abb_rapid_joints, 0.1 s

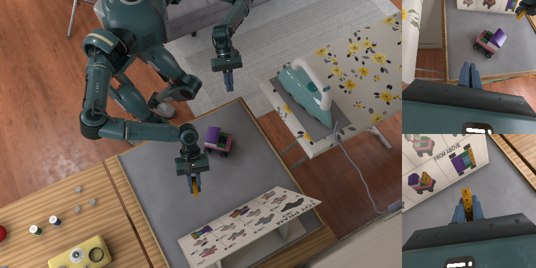R joints 113 59 -120 95 -121 76 91, 565 -448 102, 43 -50 -75, -76 -65 0, 15. L joints 74 27 -68 115 -127 68 37, 480 -45 139, 51 -56 -65, -74 -67 -1, 3. Torso joints 239. Base. Camera 779 -800 1391, -21 38 -90, 86 51 1
T_ROB_R: MoveAbsJ [113.1,58.5,-120.5,95.0,-120.9,76.1,91.0], vmax, fine, tool0;
T_ROB_R: g_MoveTo 15.2;
T_ROB_L: MoveAbsJ [73.7,27.1,-68.4,115.4,-127.0,68.0,37.1], vmax, fine, tool0;
T_ROB_L: g_MoveTo 3.0;
Set_torso [238.7];
Set_base [0.0,0.0,0.0];

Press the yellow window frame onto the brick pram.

T_ROB_R: MoveAbsJ [113.6,59.1,-119.5,96.4,-120.5,71.5,83.7], vmax, fine, tool0;
T_ROB_R: g_MoveTo 0.0;
T_ROB_L: MoveAbsJ [74.2,18.8,-70.6,110.1,-135.3,66.6,42.4], vmax, fine, tool0;
T_ROB_L: g_MoveTo 6.5;
Set_torso [236.5];
Set_base [-0.1,0.0,0.0];
